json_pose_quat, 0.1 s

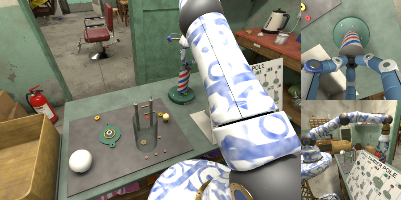R 554 -370 223, -1 0 -100, 27 -96 0, 16, tips 0 -15 146, 15 8 146, -15 8 146. Base. Camera 101 181 589, 61 -44 -66, -59 -80 -1
{"arm": {"position": [0.554, -0.370, 0.223], "rotation": [0.001, 0.991, 0.135, -0.003], "gripper": 0.016, "thumb": [0.000, -0.015, 0.146], "index": [0.015, 0.008, 0.146], "middle": [-0.015, 0.008, 0.146]}, "base": [0.000, 0.000, 0.000]}

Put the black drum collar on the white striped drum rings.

{"arm": {"position": [0.554, -0.370, 0.218], "gripper": 0.001, "thumb": [0.000, -0.008, 0.143], "index": [0.006, 0.004, 0.141], "middle": [-0.005, 0.002, 0.141]}}
